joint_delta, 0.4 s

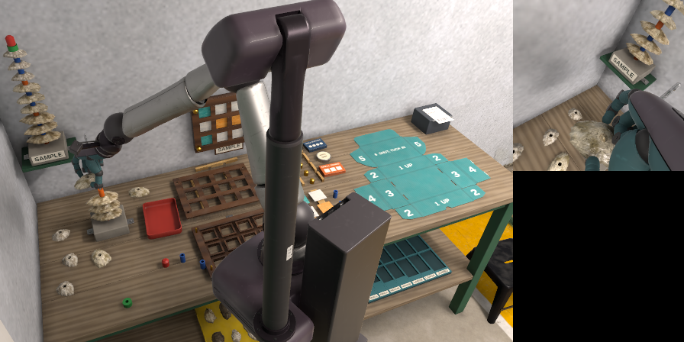R joints 6 32 37 97 -45 21 54, 584 247 318, -3 25 -97, 99 13 0, 29, tips 17 18 107, 16 78 108, 6 45 63, -10 43 56, -22 42 51. Torso joints 810. Base. Camera -425 540 1152, 57 -52 -64, -67 -74 1

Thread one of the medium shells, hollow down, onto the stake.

R462501458343521658589485t500511497i502487496m500500500r500500500l500500500
